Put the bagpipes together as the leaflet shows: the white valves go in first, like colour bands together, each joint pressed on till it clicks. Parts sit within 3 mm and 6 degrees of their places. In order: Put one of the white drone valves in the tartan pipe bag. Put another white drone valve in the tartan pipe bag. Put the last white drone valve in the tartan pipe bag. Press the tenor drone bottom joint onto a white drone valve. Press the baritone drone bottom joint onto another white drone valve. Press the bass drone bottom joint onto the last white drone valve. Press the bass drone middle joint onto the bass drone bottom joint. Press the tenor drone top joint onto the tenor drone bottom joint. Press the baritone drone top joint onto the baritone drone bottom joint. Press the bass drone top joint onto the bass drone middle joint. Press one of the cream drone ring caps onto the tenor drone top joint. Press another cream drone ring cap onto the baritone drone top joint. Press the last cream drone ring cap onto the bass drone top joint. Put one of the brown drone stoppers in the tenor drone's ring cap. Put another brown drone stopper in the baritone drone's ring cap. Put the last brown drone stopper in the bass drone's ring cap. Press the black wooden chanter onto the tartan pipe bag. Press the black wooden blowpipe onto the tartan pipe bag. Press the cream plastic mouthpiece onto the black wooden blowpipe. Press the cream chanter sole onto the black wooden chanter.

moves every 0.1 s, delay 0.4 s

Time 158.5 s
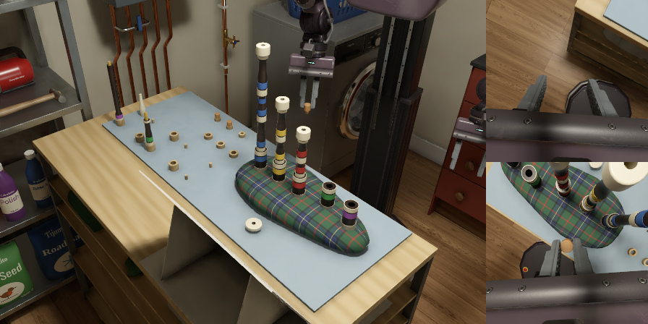C537 R544658515495596471401499514016e495578583 L645694493484594470412500547056e713574510

R488499477
R492504487
R497504496
hold
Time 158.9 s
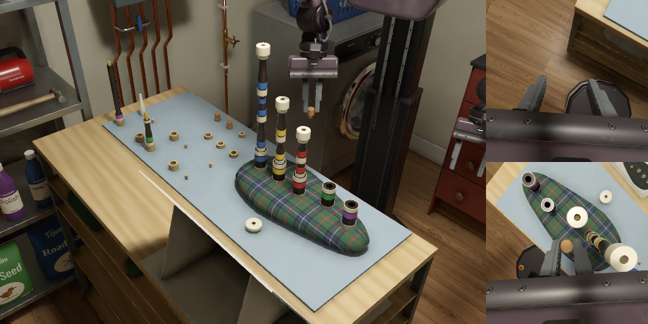C537 R541651496501596470400500499016e500574576 L645694492484594470412500547056e713574509

hold
hold
hold
R499501501
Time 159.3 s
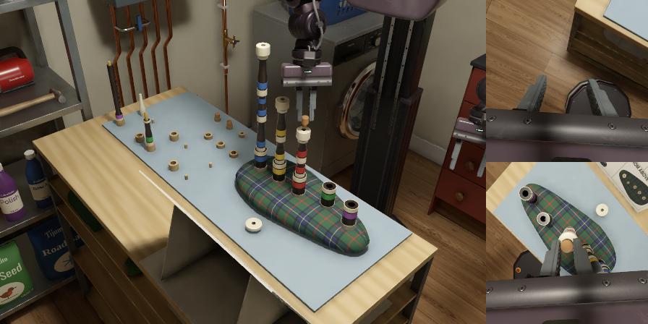C537 R538653490501595470400500497016e501575575 L645694493484594470412500547056e713574510

R499502501
R499504502
R499505502
R499505502
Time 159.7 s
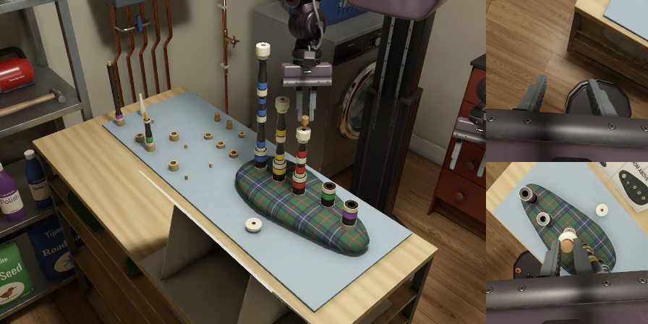C537 R538653490501595470400500497016e501575575 L645694493484594470412500547056e713574510

R500505502
R500505502
R500505502
R500504502e503499496
